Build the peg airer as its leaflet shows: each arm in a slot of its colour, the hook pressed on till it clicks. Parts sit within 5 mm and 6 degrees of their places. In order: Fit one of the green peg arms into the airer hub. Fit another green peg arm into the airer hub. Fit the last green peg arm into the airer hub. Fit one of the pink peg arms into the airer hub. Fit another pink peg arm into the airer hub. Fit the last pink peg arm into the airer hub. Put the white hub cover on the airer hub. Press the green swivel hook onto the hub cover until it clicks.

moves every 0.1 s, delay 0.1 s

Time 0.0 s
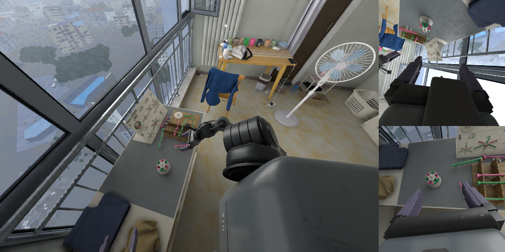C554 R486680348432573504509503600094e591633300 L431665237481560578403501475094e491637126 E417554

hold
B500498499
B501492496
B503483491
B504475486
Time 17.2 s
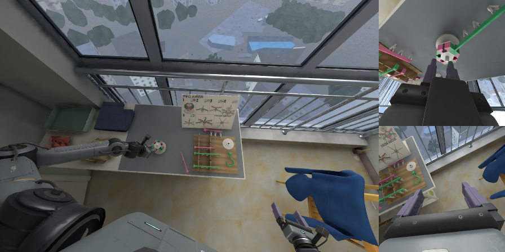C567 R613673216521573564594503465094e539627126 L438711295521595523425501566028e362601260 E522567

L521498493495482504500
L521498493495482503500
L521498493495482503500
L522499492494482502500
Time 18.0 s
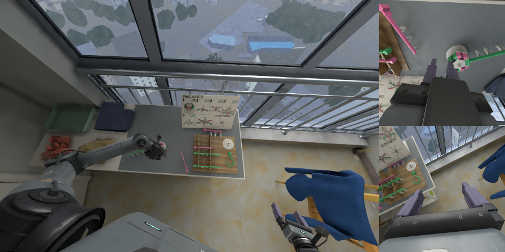C567 R613674216521573564594503465094e539627126 L457710288503599513402500518028e382626259 E522567

L522500491494482501500e533514513
L523499493494482500500e529507519
L523500492494482500500e525503521
L523500491494482499500e523500520
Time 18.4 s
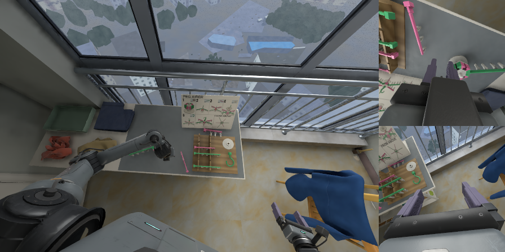C567 R613674216521573564594503465094e539627126 L467709285500600505400500490028e396632263 E522567

L523501492494482499500e520498518
L523501492494482498500e518497517
L524501492494482498500e515496516
L524501492494482497500e514495515
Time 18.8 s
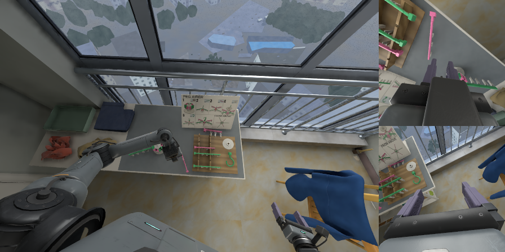C567 R613674216521573564594503466094e539627126 L476710281501600497406500467028e405632271 E522567

L524501492495482497500e511495513
L524501492495482497500e510495512
L524501493495483496500e509496509
L525502494496483496500e508501501
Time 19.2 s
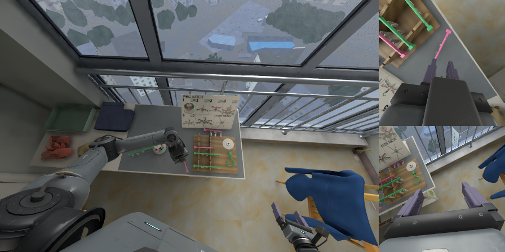C567 R613674216521573564594503466094e539627126 L488710277508599490421500439028e411630277 E522567

L525503492496482496500e507507494
L525503492496482495500
L524502493497482495500
L524502494497482495500
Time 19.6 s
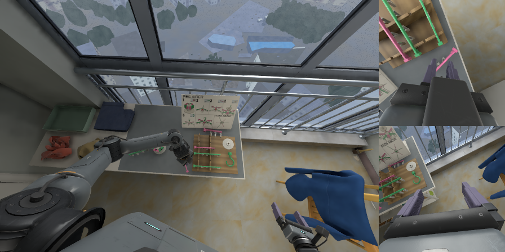C567 R613673216521573564594503466094e539627126 L499711274517598487440500420028e414632276 E522567

L525503494497483494500e503512482
L525504494498483494500e503512480
L524504494498482495500
L524505495499482495500
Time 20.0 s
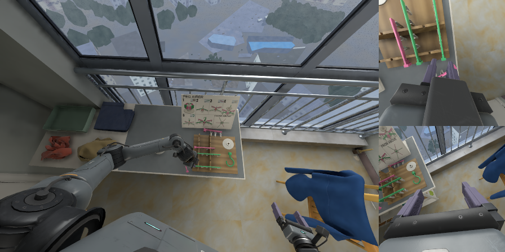C567 R613673216521573564594503466094e539627126 L510713272528595489464500407028e416636269 E522567

L523507495499483494500
L519510495500486495500
L513514497500490496500
L509516498500494497500
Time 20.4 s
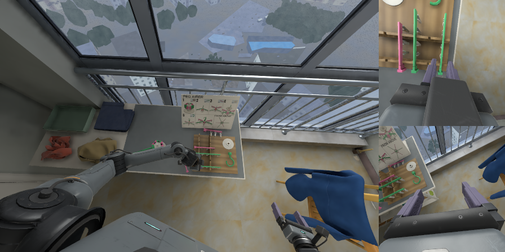C567 R613674216521573564594503466094e539627126 L519715270537593494486499401028e418640262 E522567

L504516499500497499500
L501512500
hold
hold
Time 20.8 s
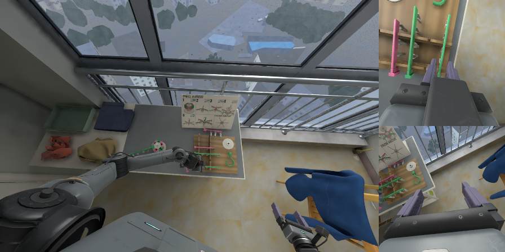C567 R613674216521573564594503466094e539627126 L522722269539592497494499400028e419641260 E522567

hold
hold
L500506500
L501513499
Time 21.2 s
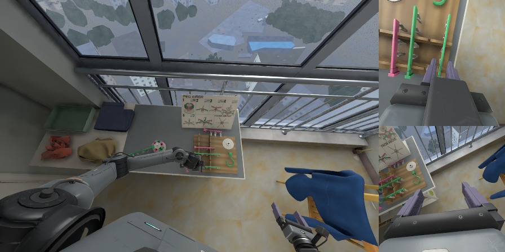C567 R613674216521573564594503466094e539627126 L522723269540592497494500400028e419641260 E522567

L502517499
L502518500
L500516501
L500511500
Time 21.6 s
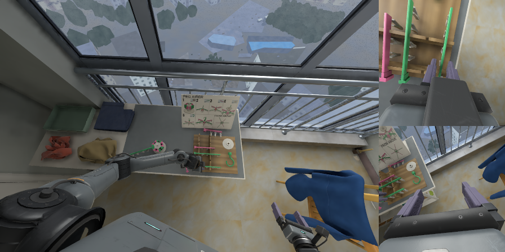C567 R613674216521573564594503466094e539627126 L523730269539592497494499400028e422642259 E522567

L500505500
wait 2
L500500500
hold
L500500500500500500472
hold
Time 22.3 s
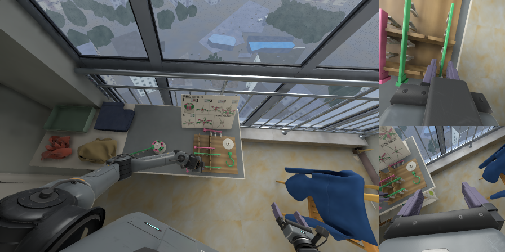C567 R613674216521573564594503466094e539627126 L523733269540592497494500400028e423642259 E522567

hold
hold
hold
hold
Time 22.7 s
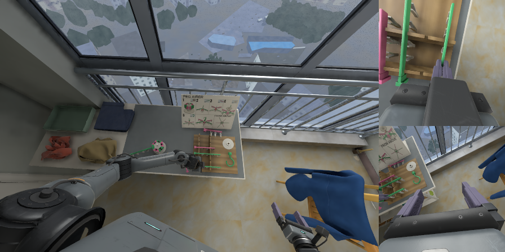C567 R613674216521573564594503466094e539627126 L523733269540592497494500400005e423642259 E522567

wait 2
L500491500
L500481500
L500471500
L500463500
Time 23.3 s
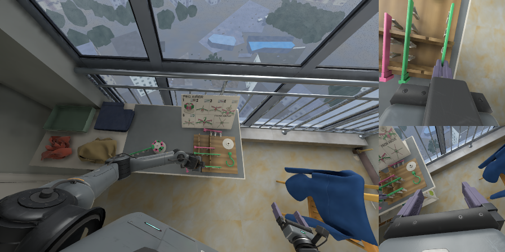C567 R613674216521573564594503466094e539627126 L523728269540592497494500400005e421642259 E522567

L497459502500499500500
L493461505500497500500
L486470511500492500500
L479479517500488500500
